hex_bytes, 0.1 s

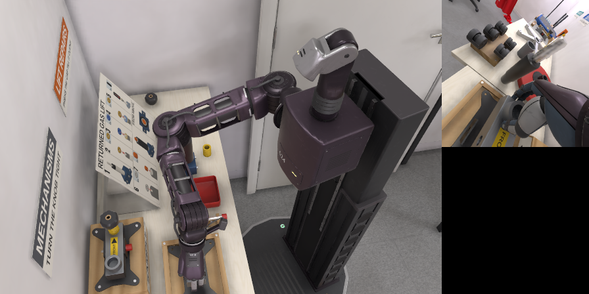R -72 1030 399, -10 97 21, 5 22 -97, 40, tips 14 16 104, 21 68 105, 6 69 105, -8 36 47, -18 35 43. Base. Camera 1190, 0 78 62, 100 1 0

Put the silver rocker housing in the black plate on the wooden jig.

80280481E800800800AFB800800800800800800800800800800800800800800800800800800
